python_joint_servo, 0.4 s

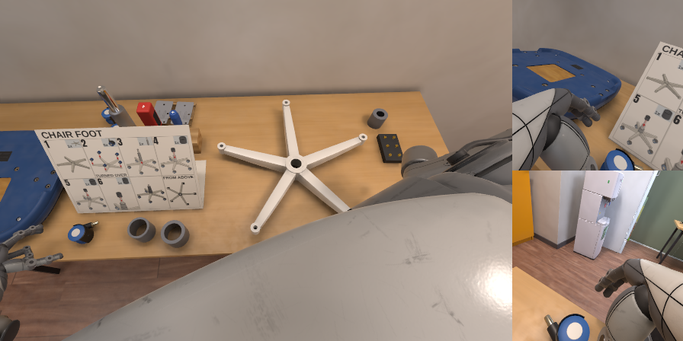R joints 3 89 -76 122 66 -66 -117, 82 -574 93, -8 -32 -95, -97 25 -1, 92, tips 10 -3 134, 26 105 135, 6 106 135, -11 44 71. L joints -6 59 -37 89 34 9 80, 505 438 95, 32 -72 -61, -92 -40 -1, 93, tips 10 3 134, 26 -105 135, 7 -106 135, -11 -43 71. Torso joints 854. Base. Camera 110 -28 813, 42 -21 -88, -44 -90 0
right.servo_j([0.056, 1.560, -1.332, 2.122, 1.156, -1.150, -2.050])
right.gripper.move(0.092)
right.move_thumb(0.010, -0.003, 0.134)
right.move_index(0.026, 0.105, 0.135)
right.move_middle(0.006, 0.106, 0.135)
right.move_ring(-0.011, 0.044, 0.071)
left.servo_j([-0.110, 1.031, -0.645, 1.553, 0.602, 0.151, 1.388])
left.gripper.move(0.093)
left.move_thumb(0.010, 0.003, 0.134)
left.move_index(0.026, -0.105, 0.135)
left.move_middle(0.007, -0.106, 0.135)
left.move_ring(-0.011, -0.043, 0.071)
torso.move(0.854)
base.move(0.000, 0.000, 0.000)

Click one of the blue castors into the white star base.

left.servo_j([-0.094, 1.004, -0.677, 1.505, 0.608, 0.177, 1.379])
left.gripper.move(0.092)
left.move_index(0.026, -0.106, 0.135)
left.move_middle(0.006, -0.106, 0.135)
